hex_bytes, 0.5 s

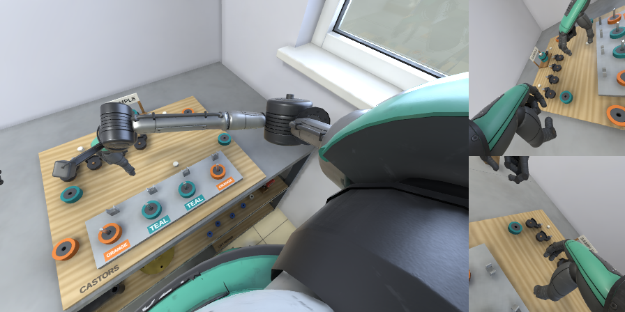R -289 437 272, 1 100 -1, -85 1 53, 62, tips 15 8 124, 24 85 126, 6 85 126, -10 40 63, -22 39 58. L -515 400 155, 1 100 -1, -26 0 -97, 12, tips 17 -28 107, 17 -66 108, 7 -44 74, -10 -40 66, -22 -39 59. Base. Camera 555, 4 81 58, 100 -5 0

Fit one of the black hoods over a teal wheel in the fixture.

671CF09878018138AE5C18008008008008008008008008008008018207FC80281B800800800800800800E09800800800800800800800800800800800800800800800800800800
